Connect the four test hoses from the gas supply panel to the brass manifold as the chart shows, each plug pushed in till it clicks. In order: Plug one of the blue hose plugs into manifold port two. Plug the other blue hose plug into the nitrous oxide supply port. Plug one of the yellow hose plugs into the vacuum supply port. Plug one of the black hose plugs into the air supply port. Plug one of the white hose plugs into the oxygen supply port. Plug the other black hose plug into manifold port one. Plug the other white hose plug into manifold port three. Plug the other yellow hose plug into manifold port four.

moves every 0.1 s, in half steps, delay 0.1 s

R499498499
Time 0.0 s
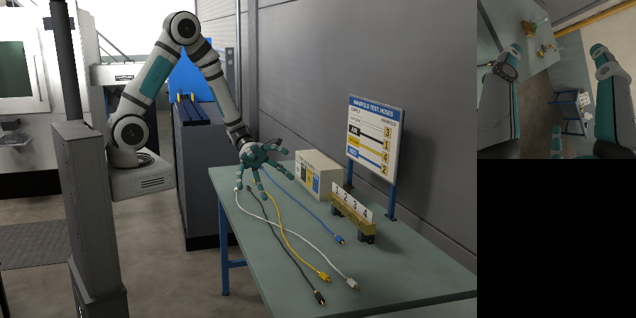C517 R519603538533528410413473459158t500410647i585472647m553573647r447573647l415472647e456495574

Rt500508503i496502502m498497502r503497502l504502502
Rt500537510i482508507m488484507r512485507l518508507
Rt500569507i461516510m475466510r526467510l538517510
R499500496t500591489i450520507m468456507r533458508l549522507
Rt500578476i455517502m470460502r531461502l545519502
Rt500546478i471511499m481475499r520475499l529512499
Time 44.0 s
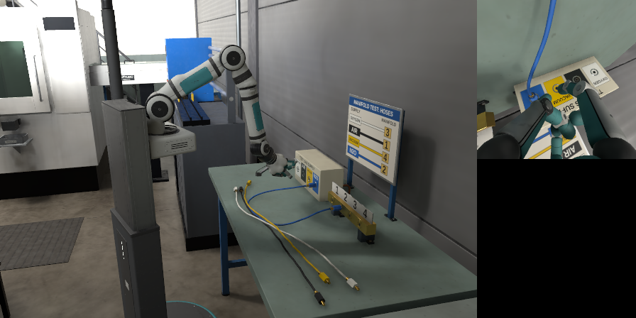C517 R552663705552568552548427549038t500528600i516495646m516521608r484522608l484495647e492522669

R413510560499470501500
R415514559499470501500
R414522554497470503500
R414526551496468504500
R414526549494470503500
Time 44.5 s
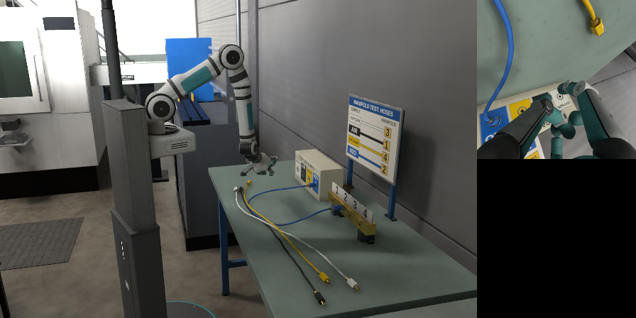C517 R528668722535570562533429562038t500528600i516495646m516521608r484522608l484495647e491524679

R418526544496472501500
R428524538497476503500
R443520530497480503500
R458514520499486501500
R471508513499490501500
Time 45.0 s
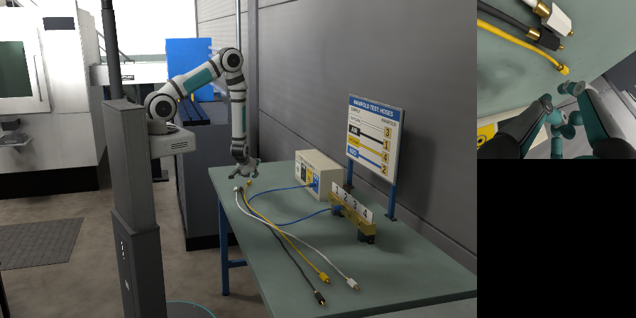C517 R510674732519573565520432570038t500528600i516495646m516521608r484522608l484495647e490527688

R486504505
hold
hold
hold
R501510504
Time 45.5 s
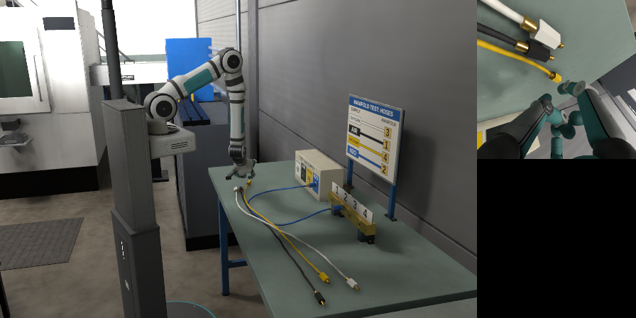C517 R507676734517574566518432571038t500528600i516495646m516521608r484522608l484495647e490528689

R502524514500502500500
R504534518500504500500
R504536518501504499500
R504532513
R503524509500502500500
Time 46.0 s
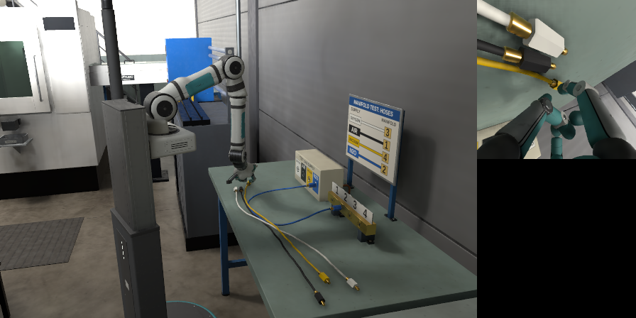C517 R508684739518573566519432571038t500528600i516495646m516521608r484522608l484495647e492536694

R501520504
R501518504
R501518504
R500516503
R499508501
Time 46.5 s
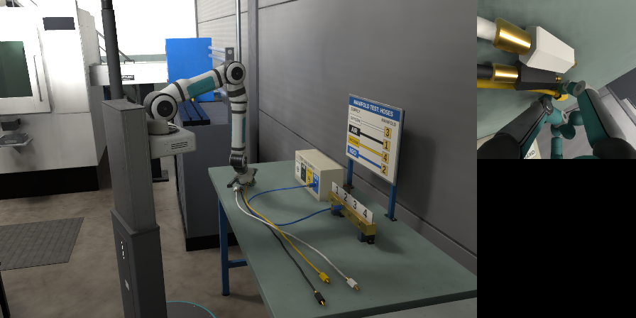C517 R509689740519573565520432571038t500528600i515496646m516521608r484522608l485496647e493542696

hold
R499502499i501497501l499496500
Ri501496502l499495500
Ri491500499l510500498
Ri483503490l518503489
Rl518503489
Rl518503489
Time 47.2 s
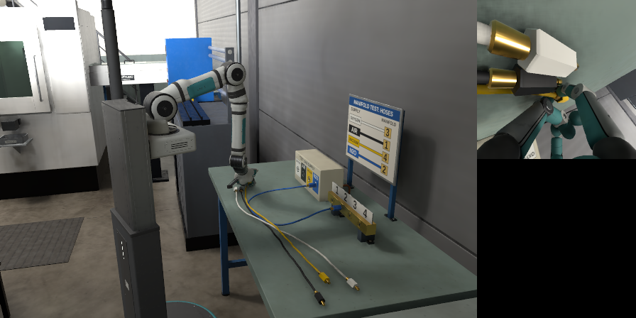C517 R509690740519574565520432571038t500528600i512498645m516521608r484522608l489497644e493542697

Rl516502490
hold
Ri485501491
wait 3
R502486496503506500500
R504472493504512499500
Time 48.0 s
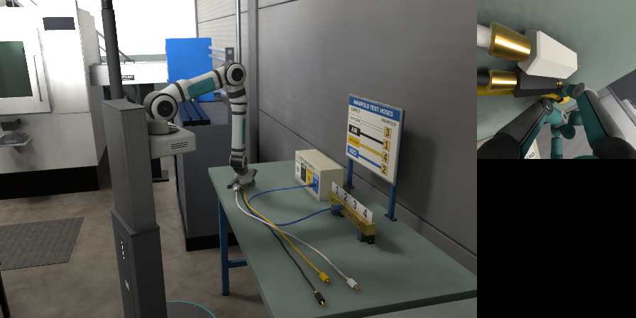C517 R509690740519573565520432571038t500528600i512498645m516521608r484522608l490498644e492541697

R510458488507518496500
R517450486510522496500
R527450480509524497500
R536456477509526497500
R543470476506530497500
